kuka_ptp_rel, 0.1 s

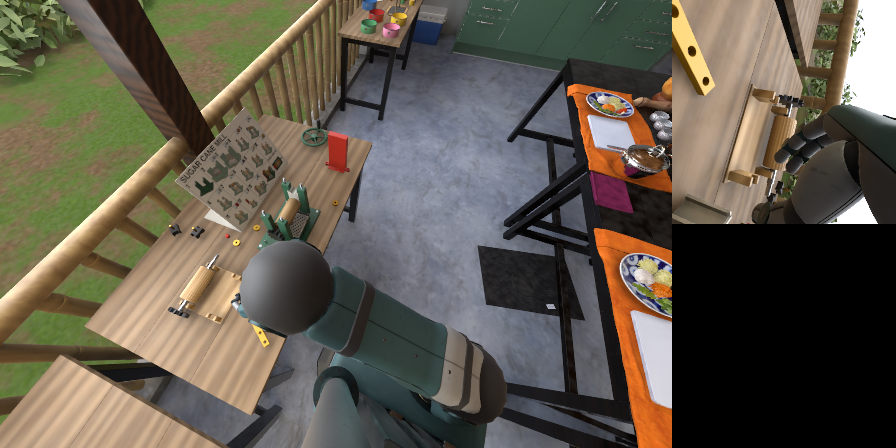R joints -95 48 129 -56 -63, 38 515 869, 49 59 -65, -77 64 0, 45, tips 15 17 124, 21 77 126, 4 77 125. Torso joints 689. Base. Head 26 61. Camera 1 203 1623, 44 21 -87, 44 -90 0

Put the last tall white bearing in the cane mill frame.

PTP_REL {A1 0.02, A2 0.10, A3 -0.09, A4 0.00, A5 -0.01}
GRIP(44.7)
SET_base({forward 15.2, left -0.1, turn_left -1.31})
